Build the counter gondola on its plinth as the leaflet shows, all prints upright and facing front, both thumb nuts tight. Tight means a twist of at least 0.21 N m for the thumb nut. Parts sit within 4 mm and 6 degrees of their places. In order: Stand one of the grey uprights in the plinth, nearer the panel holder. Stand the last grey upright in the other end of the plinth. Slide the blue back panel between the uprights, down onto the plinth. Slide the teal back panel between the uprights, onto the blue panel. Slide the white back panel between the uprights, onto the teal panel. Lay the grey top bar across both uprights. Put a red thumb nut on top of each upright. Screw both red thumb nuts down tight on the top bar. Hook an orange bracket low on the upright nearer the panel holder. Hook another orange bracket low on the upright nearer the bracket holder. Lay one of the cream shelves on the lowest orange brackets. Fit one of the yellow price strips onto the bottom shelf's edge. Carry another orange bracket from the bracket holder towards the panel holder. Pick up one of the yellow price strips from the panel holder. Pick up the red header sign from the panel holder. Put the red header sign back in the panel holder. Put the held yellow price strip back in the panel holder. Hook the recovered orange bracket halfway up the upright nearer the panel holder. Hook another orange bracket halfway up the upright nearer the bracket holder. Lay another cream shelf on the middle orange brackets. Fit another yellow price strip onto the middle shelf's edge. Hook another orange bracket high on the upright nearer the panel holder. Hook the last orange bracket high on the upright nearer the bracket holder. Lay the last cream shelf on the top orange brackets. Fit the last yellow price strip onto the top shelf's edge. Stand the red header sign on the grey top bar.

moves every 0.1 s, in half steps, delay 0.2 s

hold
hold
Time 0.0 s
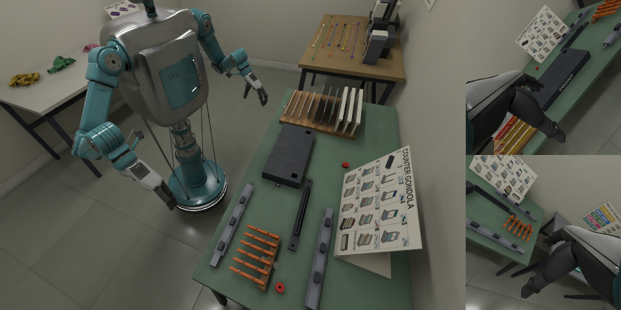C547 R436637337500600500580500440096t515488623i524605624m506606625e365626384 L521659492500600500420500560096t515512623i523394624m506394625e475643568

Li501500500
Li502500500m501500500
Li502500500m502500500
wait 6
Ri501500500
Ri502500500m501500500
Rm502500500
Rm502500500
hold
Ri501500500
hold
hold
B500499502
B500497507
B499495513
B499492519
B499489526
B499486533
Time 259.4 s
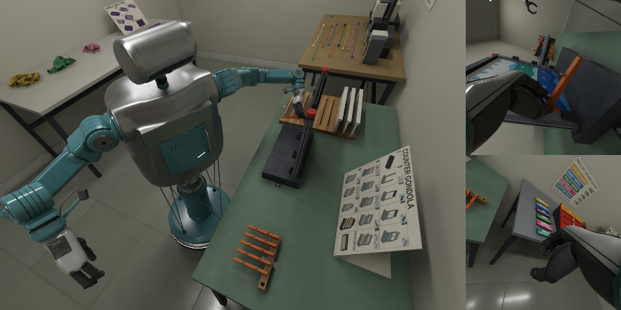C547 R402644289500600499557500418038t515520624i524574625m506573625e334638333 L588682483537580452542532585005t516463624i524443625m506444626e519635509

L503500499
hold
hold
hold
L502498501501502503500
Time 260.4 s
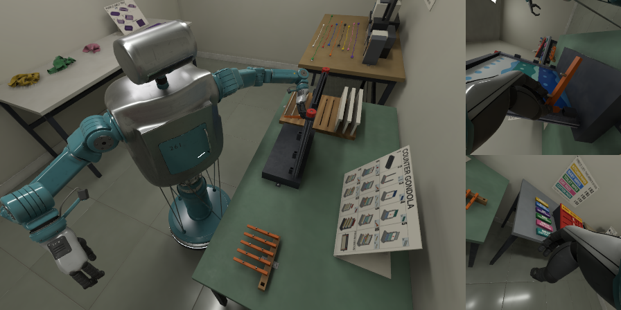C547 R402644289500600499557500418038t515520624i524574625m506573625e334638333 L590681483528583452543534584005t516463624i524443625m506444626e526633506

L507494498503510514500
L505498498504508512500
L503506499
L503510499
L502510501
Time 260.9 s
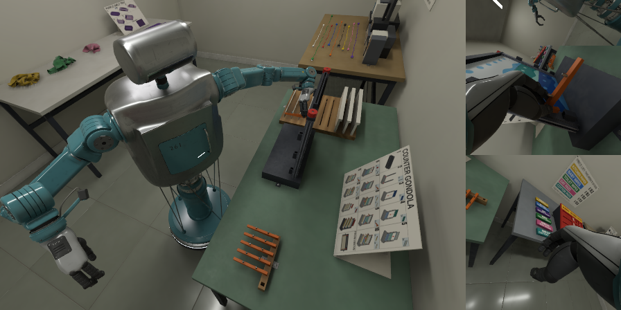C547 R402644289500600499557500418038t515520624i524574625m506573625e334638333 L590680482516587452545536581005t515463624i524443625m506444625e535629500

hold
hold
hold
hold
L507512492502502507500
L514514492505502510500
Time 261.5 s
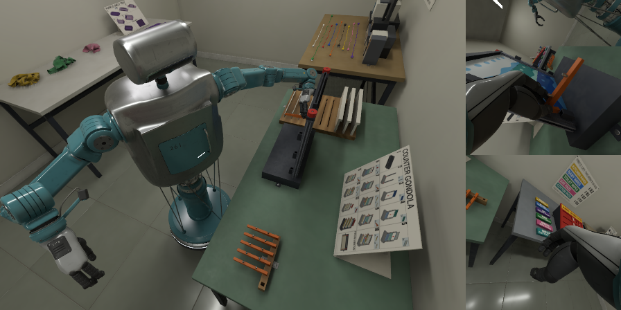C547 R402644289500600499557500418038t515520624i524574625m506573625e334638333 L590682483516587453545536581005t515463624i524442625m506443625e536630499

L514506497
L506504502503500503500
hold
L504502501e510496485
L503502503503498499500e500498506
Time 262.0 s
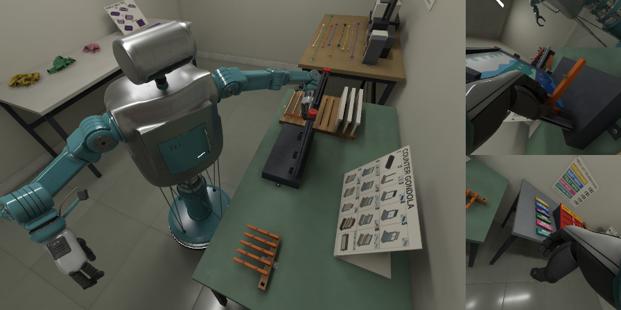C547 R402644289500600499557499418038t515520624i524574625m506573625e334638333 L592684482511588454545537582005t514462624i524442625m507442626e544630490

L504502501507498498500e479496533
L503502499511498498500
L500500494515498499500
L498498489516498498500t502484494m499512495
L497498486519498494500
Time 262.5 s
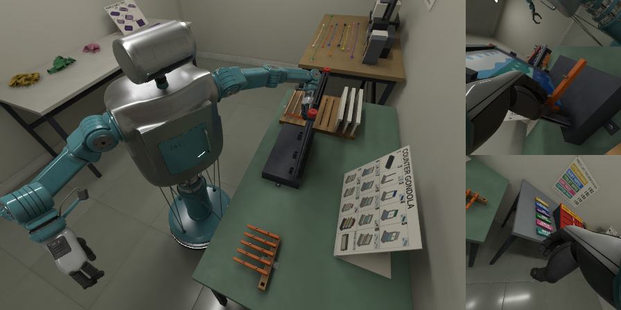C547 R402644289500600499557500418038t515520624i524574625m506573625e334638334 L592685482512592462545529584005t514462624i524442625m507442625e538628497

L495498485526498493500
L494498483530500490500e463490535
L493498485525500490500e469504525
L495502490517500496500e481512510
L500506496e496512499
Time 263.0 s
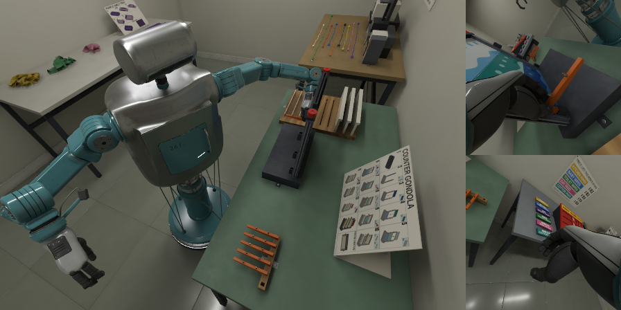C547 R402644289500600499557500418038t515520624i524574625m506573625e334638333 L591685479519597485546504589005t516463624i524442625m507443625e528625507

L501508498501500503500e505514493
L501506498499500504500e505510493
Le503502497
hold
hold
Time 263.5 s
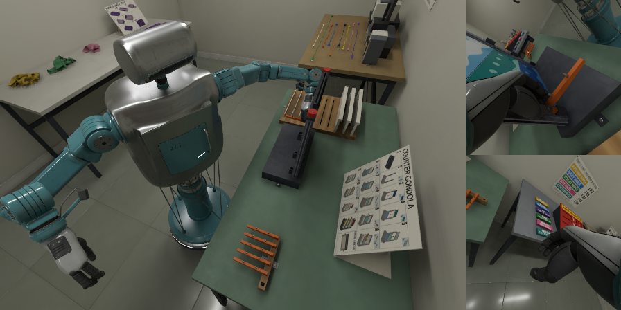C547 R402644290500600499557500418038t515520624i524574625m506573625e334638333 L591686478518597486546504589005t515463624i523443625m507443625e528627506

L500508500
L500514500
L500520500499500502500
L501522498
L501520498t501482493m499509496
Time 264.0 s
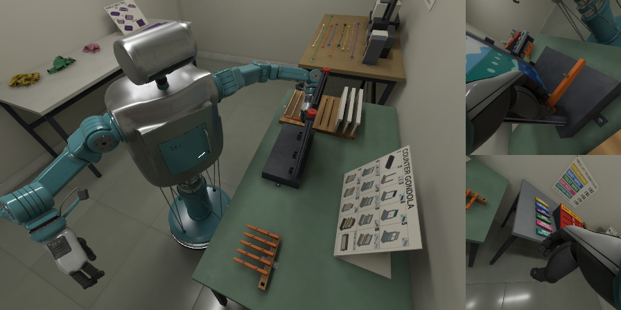C547 R402644289500600499557499418038t515520624i524574625m506573625e334638333 L591688479518597486546504589005t515463624i523443625m507444625e529628505

L500520500500500504500
hold
hold
hold
hold
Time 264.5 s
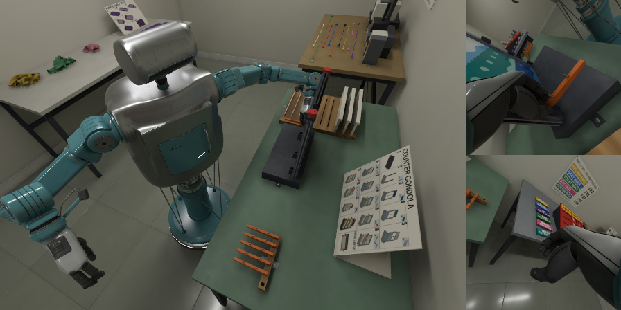C547 R402644290500600499557499418038t515520624i524574625m506573625e334638333 L590691479517597486546505589005t515463624i523443625m506444625e529629505

L503504497
L501508496
hold
hold
Rt501502500i500497500m500497500 Lt502486495i499505498m500506497
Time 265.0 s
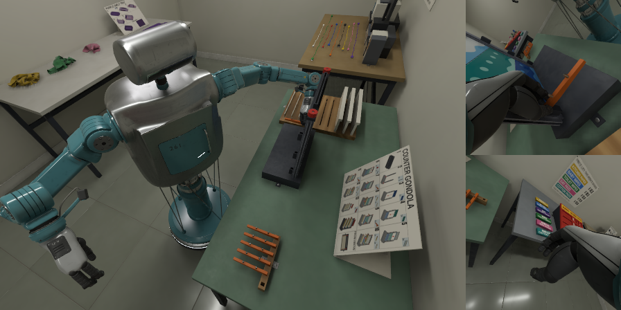C547 R402644290500600499557499418038t515520624i524574625m506573625e334638333 L590691479518597485546505589005t515463624i523443625m506444625e529629505

Rt501508500i500491500m500492500 Lt500495498i500502499m500502499
Rt501502500i500499500m500499500 Lt500501500i500499500m500499500
Rt501511498i499495499m500495498 Lt500501500i500498500
Rt500502500i500496500m500496500 L503506499t500501500i500498500m500498500
Rt499502500 Lt500501500i500497500m500497500
Rt499500501i500496500m500497501 Lt500504500i500495500m500494500
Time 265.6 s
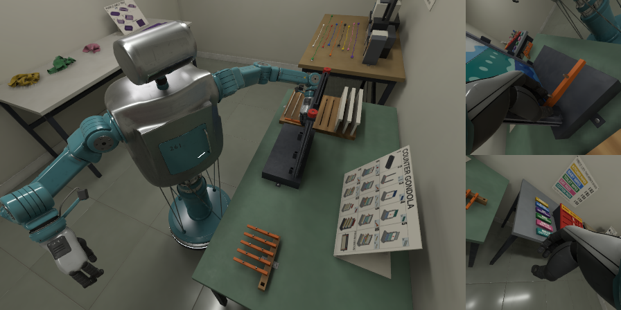C547 R402644290500600499557499418022t516529623i524566625m506566625e334638333 L590691479517597485546505589009t514466624i523441625m506442625e529629505

Rt500502501 Lt501505499
Lt501503500m500496500
Rt501506498i499496499m500496498
Rt501515495i499492498m500492497 L503500499
R504504501499496502500t499500500i500501500m501500500 L500490500
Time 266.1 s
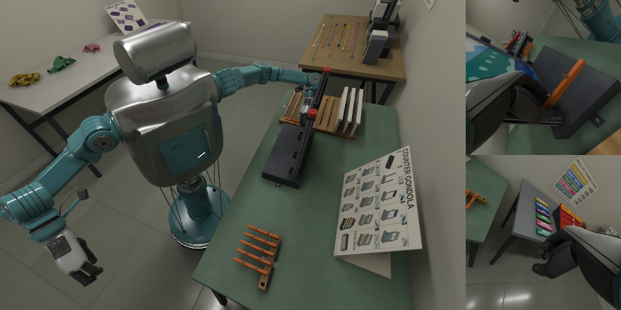C547 R402644290500600499557499418014t516533623i523561625m506561624e334638333 L590691479517597485546505589019t515470624i523437625m506436625e529629505

R506510502497492503500 L497476501
R505518504493484502500 L493458502499498504500
R506524507490476503500t500497501m500502501 L484446502493496506500e481504512
R509530510488470504500 L473448498486494510500e474516512
R511534511485466505500 L465456491479490511500
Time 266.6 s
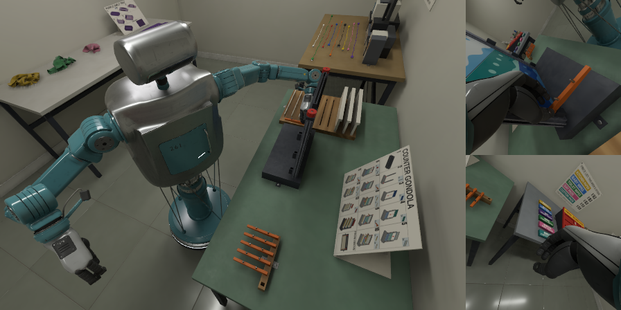C547 R403648290498600493568496427017t515531624i524563625m507563625e334642336 L588682479515597483544509589019t515470624i523437625m506436625e527628507

R511534511485466505500 L454460480472488513500
R510534512486466503500 L442464473467486513500
R511534511486466503500 L434470466466486515500
R509534510486466503500 L429478462466486515500
R509534510485466505500 L426484457465486514500
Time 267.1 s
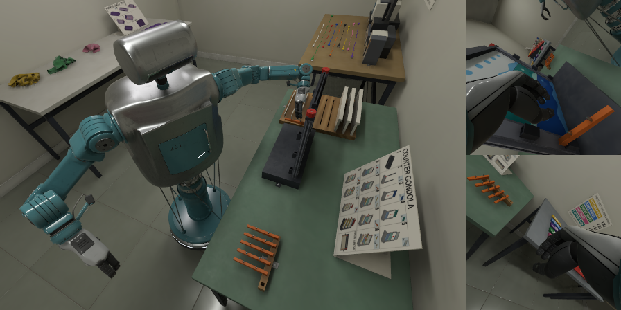C547 R406657293499598479588491453017t515531624i524563625m507563625e334650344 L573672471508591459531537588019t515470624i523437625m506436625e513635512

R509534510485466505500 L422490453465486514500
R511536511486466503500 L417494447465488514500
R509536510486466503500 L416496445465488514500
R509534510485466505500 L414498444465486514500
R509534510485466505500 L414500446466486515500e397546467
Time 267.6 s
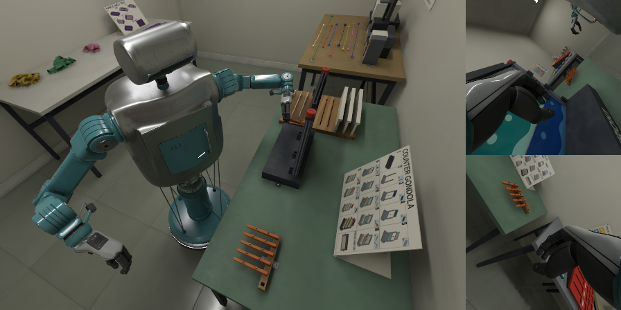C547 R409666295504594466598490484017t515531624i524563625m507563625e333654352 L552669456505574433514566574019t515470624i523437625m506436625e490646511

R509536510486466503500 L419498450467488513500e403532467
R509534510486466503500 L426496453470488512500e414520467
R509534510485464505500 L440496462474490512500
R509534510485466505500 L454496470479492509500
R509534510487468506500 L469496480485494505500
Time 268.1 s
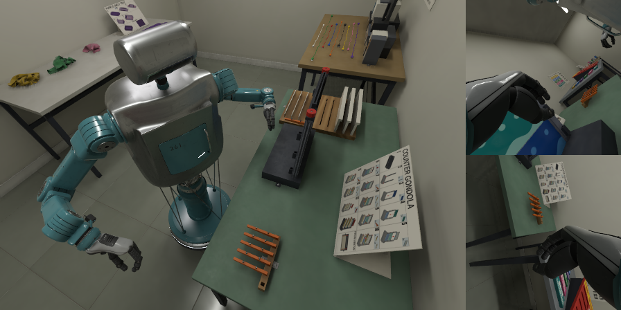C547 R411674297512590457599493514017t515531624i524563625m507563625e332655356 L534667444507556418500583556019t515470624i523437625m506436625e465654502

R507530509488470504500 L481498488490498503500
R506524507490474503500 L491500495
R505518504493480502500 L496500499499500502500
R503514503495488502500
R501508503496492500500
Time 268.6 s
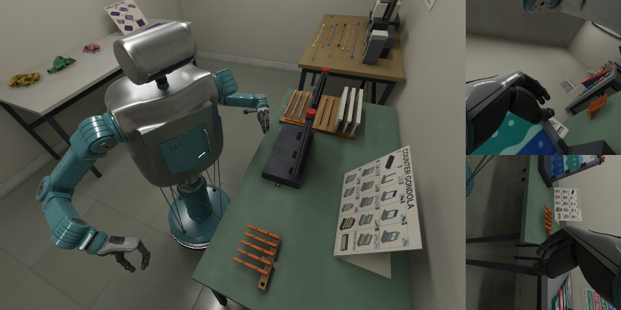C547 R413682299521585452592499540017t515531624i524563625m507563625e331654356 L529666440508550414495587550019t515470624i523437625m506436625e459655499

hold
R500502500
hold
hold
B500501500
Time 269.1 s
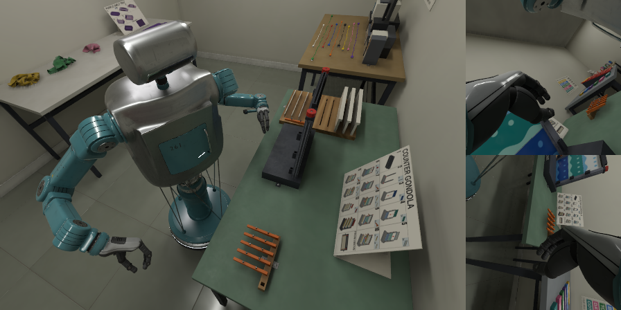C547 R414683299523584451591500542017t515531624i524563625m507563625e331654357 L529666440508550414495587550019t515470624i523437625m506436625e459655499

B500507503
B499518507
B498530511
R503498503499500502500 B497541515
B496550519
R502498501 B496557521
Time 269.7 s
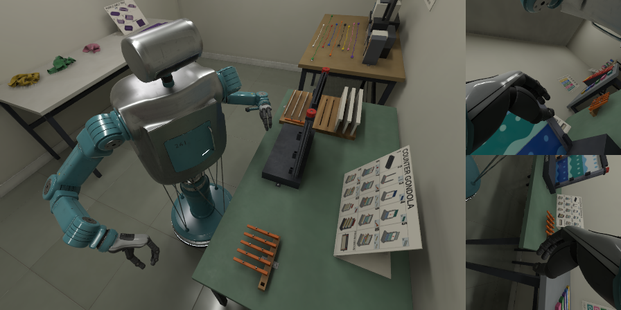C547 R424683305524585452590500544017t515531624i524563625m507563625e343654361 L536666449510550414494587550019t515470624i523437625m506436625e466655508

B496561522
B495562523
B495560523
B496556521
B496550519
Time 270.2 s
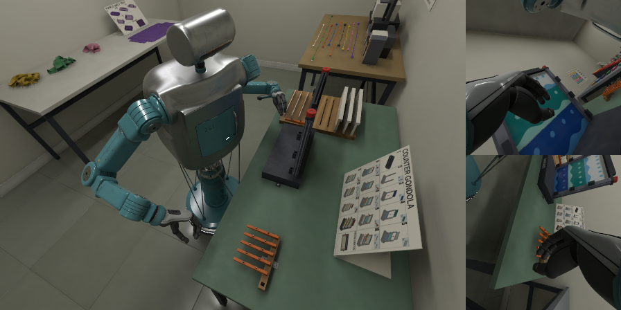C547 R460683327527585454585501552017t515531624i524563625m507563625e375654376 L559667480517550415490587549019t515470624i523437625m506436625e485655533

B497541516
L498500499 B498531512
B499519507
B500507503
hold
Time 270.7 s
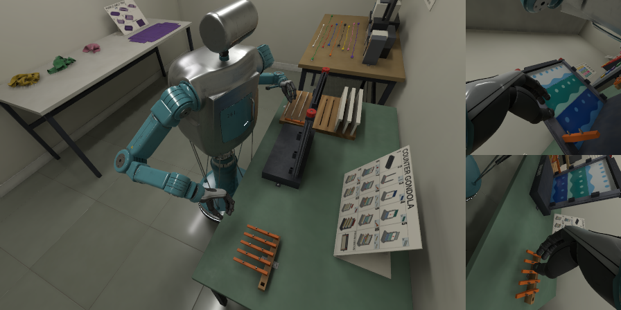C547 R485683345530585456582501557017t515531624i524563625m507563625e394654387 L575667504522550416487587548019t515470624i523437625m506436625e495655549

hold
hold
hold
hold
hold
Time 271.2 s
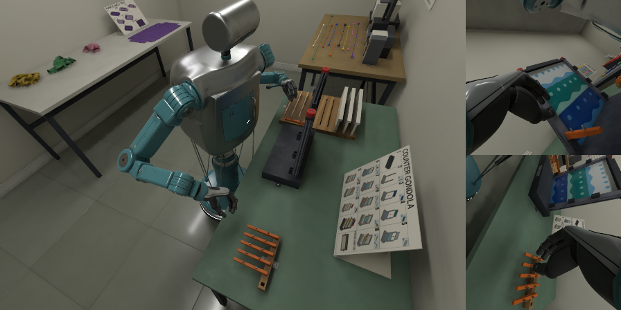C547 R485683345530585456582501557017t515531624i524563625m507563625e394654387 L574667504522550416487587548019t515470624i523437625m506436625e495655549

R510502495500496500500
R527506491500490500500
R549512482500480500500
R569516475500472500500
R584518470500466500500e582512426
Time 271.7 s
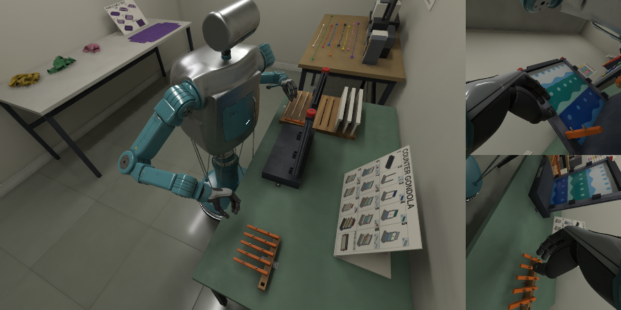C547 R493685342535585460575501566017t515531624i524563625m507563625e398653380 L574667504523550416487587548019t515470624i523437625m506436625e495655549

R589522468501462498500e602522434
R589528468501464498500e611524446
R585534468500466500500
R569536475498472499500
R550534481498480499500
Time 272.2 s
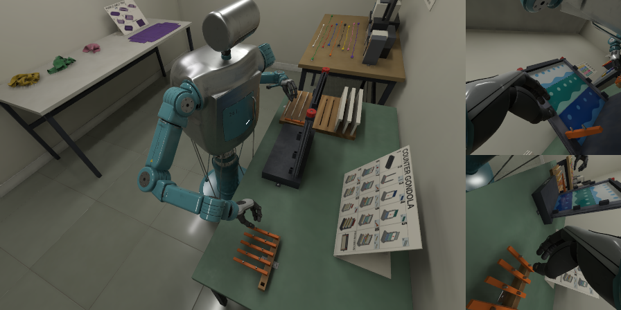C547 R516692335546585473550500586017t515531624i524563625m507563625e424658364 L574667504523550416487587548019t515470624i523437625m506436625e495655549

R533526487500486500500
R520516493500492500500
R508508497
hold
hold
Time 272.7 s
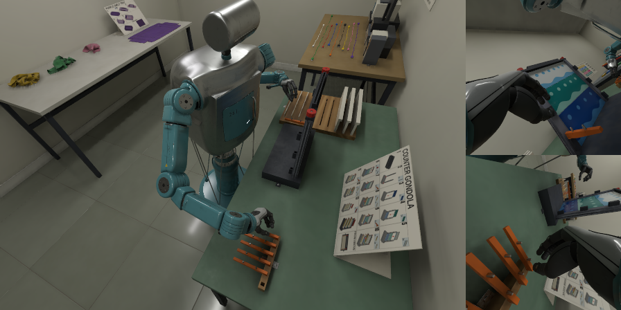C547 R523697333548585477542500591017t515531624i524563625m507563625e436659362 L574667504523550416487587548019t515470624i523437625m506436625e495655549

R500500500500500500500
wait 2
R506510496
R512522492
R519534490
R523538490
R518532492
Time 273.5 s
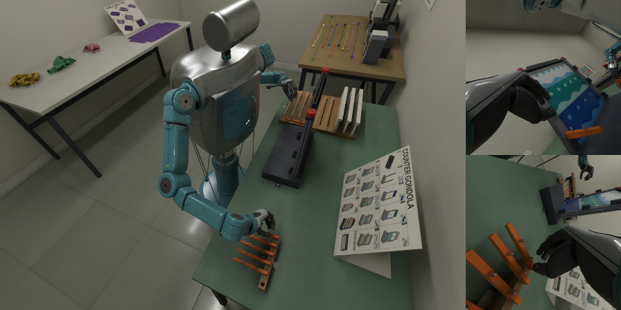C547 R524701332548585478542500591017t515531624i524563625m507563625e440660362 L574667504523550416487587548019t515470624i523437625m506436625e495655549

R513520494
R506510496
hold
hold
hold
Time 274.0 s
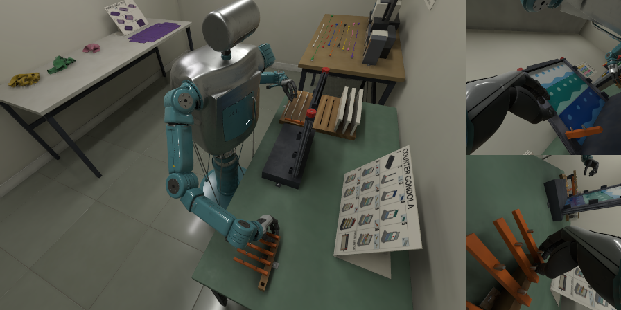C547 R528707330548585478542500591017t515531624i524563625m507563625e444660362 L574667504523550416487587548019t515470624i523437625m506436625e495655549

hold
hold
R498500499
hold
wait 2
Rt500505500i500497500m500495500
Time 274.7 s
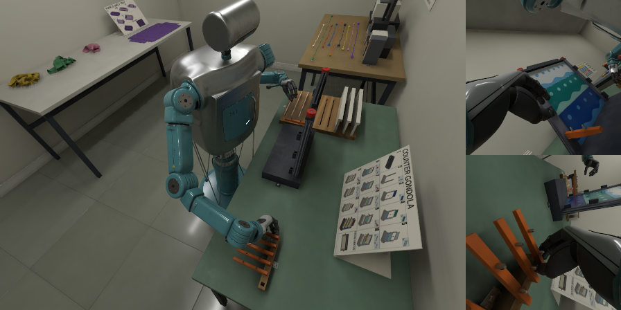C547 R528707330548585477542500591017t515531624i524563625m507563625e444660362 L574667504523550416487587548019t515470624i523437625m506436625e495655549

hold
Ri500496500m500494499
Rt500504500i500496500m500494499
Rt500504500i500496500m500500499
Rt500500499i500501500m500499500
Rt501507497i499498499m499496498
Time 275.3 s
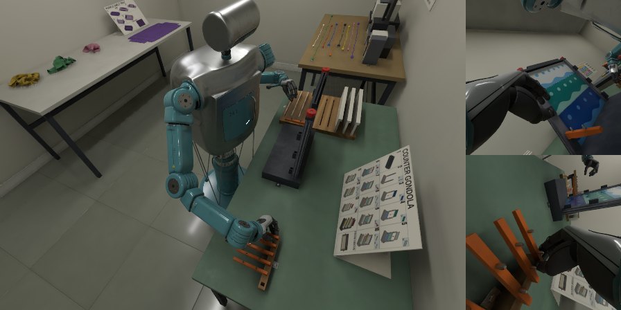C547 R528707330548585478542500591007t515536625i524559625m507558626e444660362 L574667504523550416487587548019t515470624i523437625m506436625e495655549

Rt501513495i499495498m499492497
Rt502517494i499492497m499490496
hold
hold
hold
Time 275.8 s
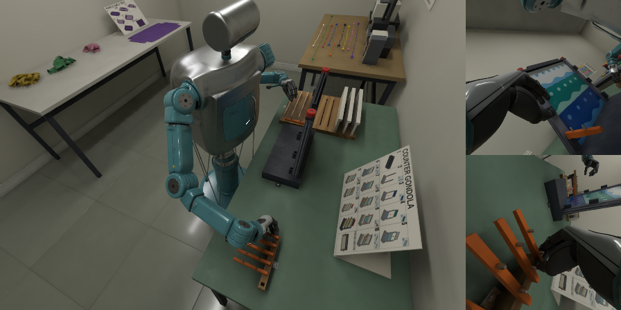C547 R528707330548585478542500591005t515538624i524558625m506557625e444660362 L574667504523550416487587548019t515470624i523437625m506436625e495655549

R500492500
R499480502
R497464501
R497450501
R499444504
R500446511
